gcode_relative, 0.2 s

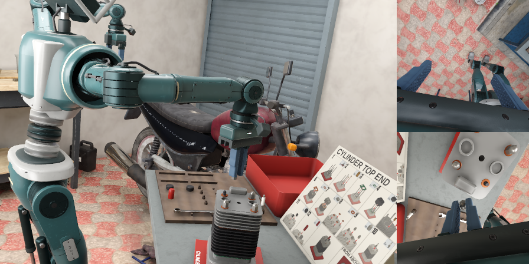R 288 -591 231, 1 -1 -100, -99 -12 0, 12. L 356 348 371, 0 0 -100, 0 -100 0, 110. Base. Camera -396 -1345 592, 57 78 -26, 82 -56 12

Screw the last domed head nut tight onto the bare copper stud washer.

T1 G91 G1 X-32.1 Y-17.9 Z-0.1 A-0.2 B0.4 C11.6 S0.0
